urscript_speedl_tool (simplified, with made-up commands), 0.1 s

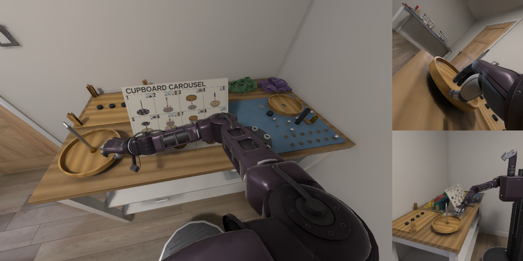R -340 462 270, -54 84 9, -84 -55 6, 18, tips 12 24 104, 17 55 105, 3 55 105, -10 55 102, -23 57 91. Base. Head -26 49. Camera 527, 0 75 66, 100 0 0

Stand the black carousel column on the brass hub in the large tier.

speedl(in_tool([-0.005, 0.041, -0.078, 0.00, 0.00, 0.00]), a=5)
rq_move(199)
set_thumb([0.000, 0.000, 0.000])
set_index([0.000, 0.000, 0.000])
set_middle([0.000, 0.000, 0.000])
set_ring([0.000, 0.000, 0.000])
set_little([0.000, 0.000, 0.000])
set_base([0.000, 0.000, 0.00])
set_head([0.00, 0.00])
